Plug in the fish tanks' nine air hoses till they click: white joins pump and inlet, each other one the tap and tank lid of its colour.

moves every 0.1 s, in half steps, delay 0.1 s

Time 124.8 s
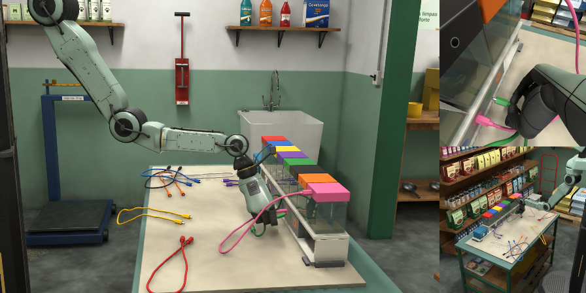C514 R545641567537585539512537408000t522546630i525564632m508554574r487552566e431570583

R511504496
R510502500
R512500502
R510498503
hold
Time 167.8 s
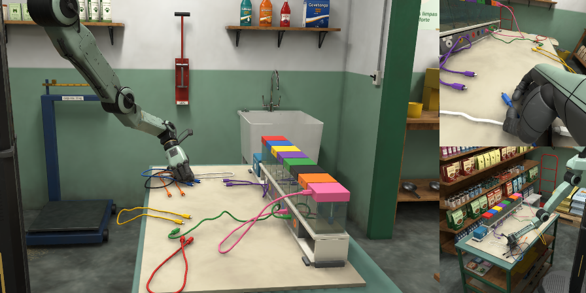C514 R476649683547588497504494400007t522537629i524575631m508552589r486549580e409559650

hold
Rt500498502
hold
Ri500499500
Rt500502502
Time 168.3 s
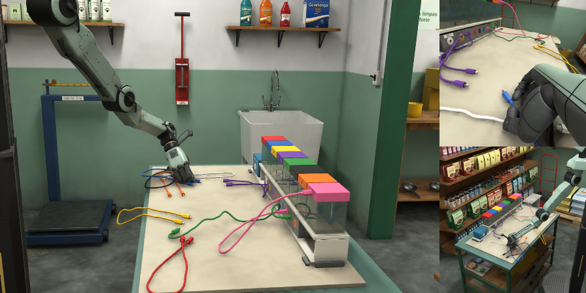C514 R476650684547588499505496400005t523539627i524575631m508552589r486549580e409559650

R501508496t500503502
hold
R501508493t500504499i501493497m500500499r500500499
Rt501514493i503483491m500500496r500500496
Rt503524486i505476485
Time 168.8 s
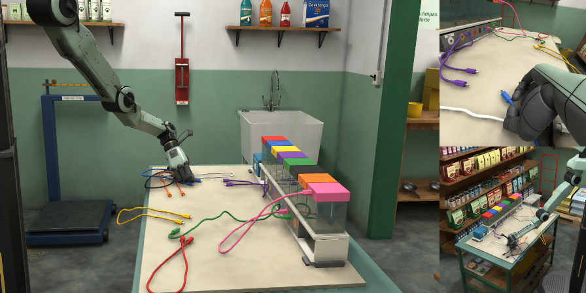C514 R476650684547588499506496400003t523541628i524573630m508552589r486549580e409560650

Rt503526485i504480487m500500496
Ri504482490m500500496r500500497
Rt503526485i504481489m500500496r500500497
Rt503526484i504480488m500500496r500500497
Rt504527483i505479487m500500496r500500497
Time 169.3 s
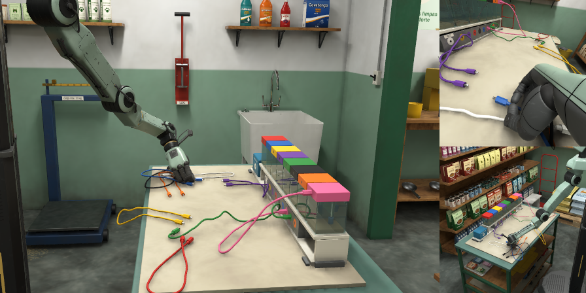C514 R476650684547588499505496400000t523545628i525564627m508553582r486550576e409559650

Rt504528482i505478486m500500496r500501497
Ri505478485r500501497
Rt504529481m500501498r500501497
R501504496i505477484m500501498r500501497
R501496496t504529480r500501497
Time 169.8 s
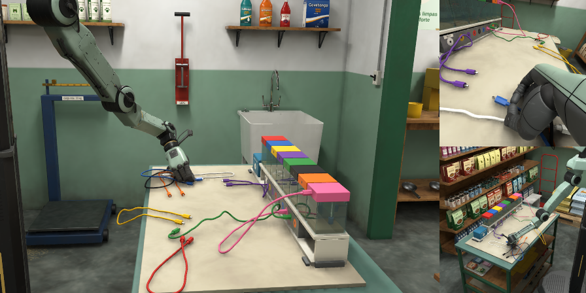C514 R476650684548588499505496400000t523545629i525564629m508553577r486551571e409559650

R501482493t504530479r500500497
R501464496i506476482
R498454499t505530478
R498456499t505530478i506475482
R498470499
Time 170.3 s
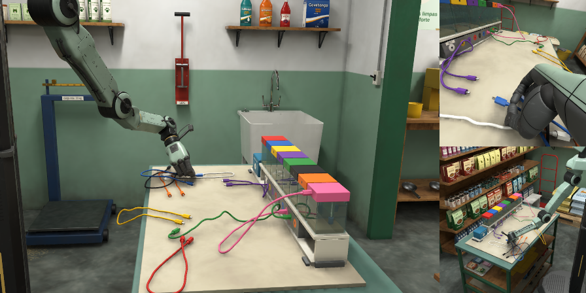C514 R476643684547588498505495400000t523546630i525564630m508554576r486551567e406565644

R500488500t505531477i506475481
Ri506475481
R500500500
hold
R504496495i506474480
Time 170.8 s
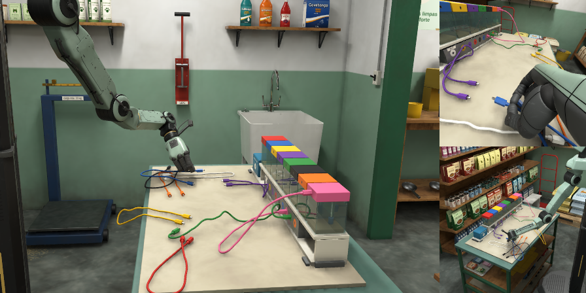C514 R476639683547588498505495400000t523546631i525563630m508554576r486551567e405566643

R512490489499500502500
R534492471500502503500
R559498445502502504500t505532476
R580504423503502505500
R589506408503502505500
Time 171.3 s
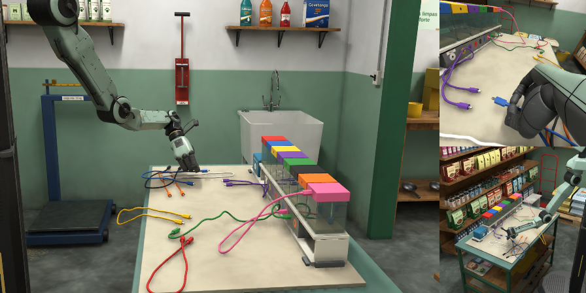C514 R483637677545589498504496400000t523546631i525563631m508554576r486551567e408568638

R590506400503502502500
R587504398503500500500
R584502395503498500500
R581500393501498498500
R576498389501496496500
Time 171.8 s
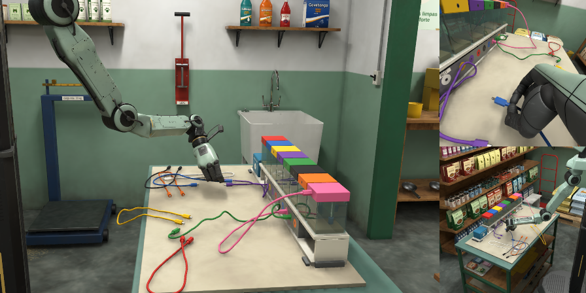C514 R508639650542591501504499400000t523546631i525563631m508554576r486551567e415572624

R572496388
R565494383498496499500
R559492381498494499500
R553494379496492499500
R549500375494490501500
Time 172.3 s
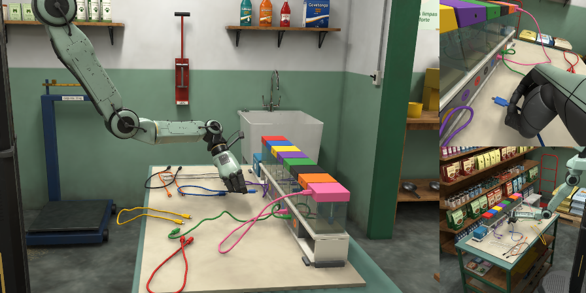C514 R527638618542591503508500400000t523546631i525563631m508554576r486551567e420574610

R544504384496490502500
R539508403497492500500
R536506436497496500500
R531502474
R522498495
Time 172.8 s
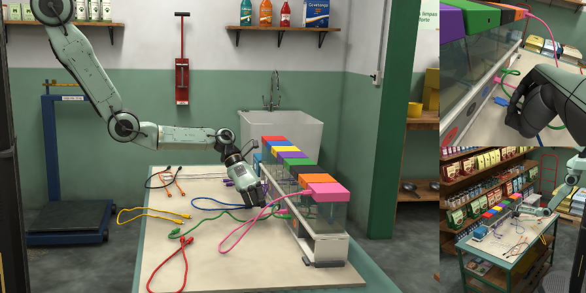C514 R539639590540591504515497401000t523546631i525563631m508554576r486551567e424573600

R507500501498500499500
hold
hold
R501500498
R507500501
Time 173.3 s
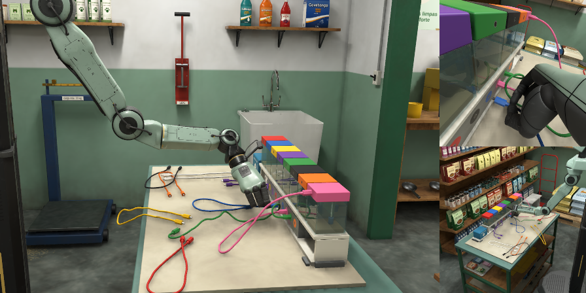C514 R542639589541591503515497401000t523546631i525563631m508554576r486551567e427572600

R513500503
R513500503
R510500500
R507498501t505531477i506474480
Rt504528480i505476483
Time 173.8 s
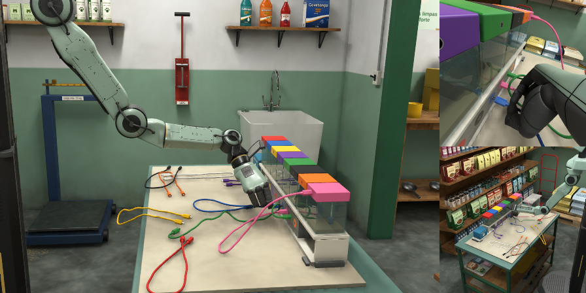C514 R544639590541591503515496401000t523546631i525563631m508554576r486551567e430570601

Rt504526482i505479485m500500501r500500501
Rt503524484i504481487m500500502r500500502
Rt503521486i504483489m500500503r500499502
R507498501t502518488i503486491m500500503r500499502
R526494506t502516490i503488493m500499503r500499502
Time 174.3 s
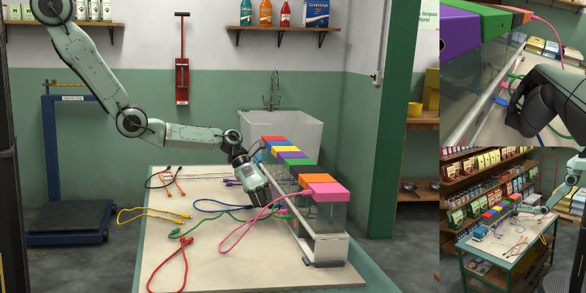C514 R544639590541591503515496401000t522546632i525563631m508554577r486551569e430570601

R542490511t501513492i502491495m500499503r501499503
R538490510t501511493i502492496m500500503r501499503
R525494507t502506497i501496499m500500503r500499503
R509502502t501505498m500500503r500500503
R500502500r500500502
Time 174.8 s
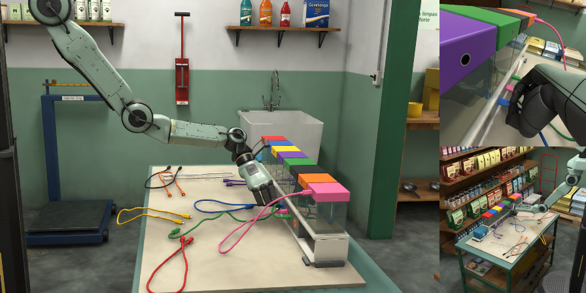C514 R547638591541591503515496401000t522548629i526562630m508553582r487549573e435567602

R498502499m500500502r500500502
Ri500497499
Rt501506497i500496499
Rt501505497i500497499m500500501
hold
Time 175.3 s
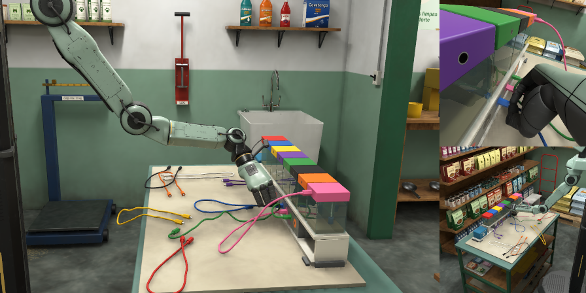C514 R547638591541591503516496401000t521548630i525562630m508553585r487549576e433568601

Rt502506497
Rt501505497i500498498r500500501
R500500500t501499498i500504499m500500502r500499502
R502498501t501493499i499509500m500500503r500499503
R499498502t501491500i499510501
R496498499t500493500i499507501m500500502
R493494499
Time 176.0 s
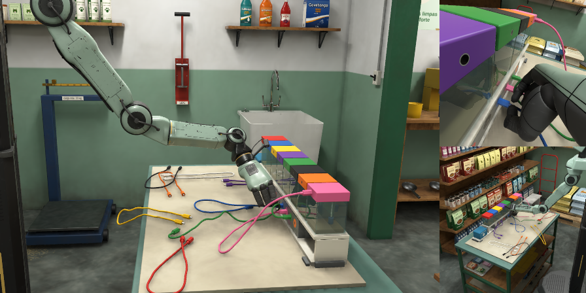C514 R547638591541591503516496401002t522541629i524572630m508552589r487548579e433568601

R487486500
R480482499
R460482502
R430486511497500498500
R408492519495500496500
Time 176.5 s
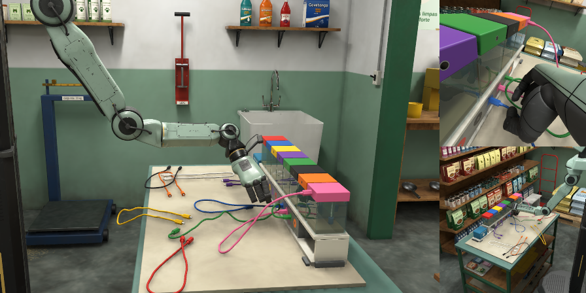C514 R540634591541591503515496401005t522539629i524573631m508552590r487548579e426572600

R390502525497500495500
R381510527498500493500
R375516528499498494500
R373518531501496496500
R382520529502494497500
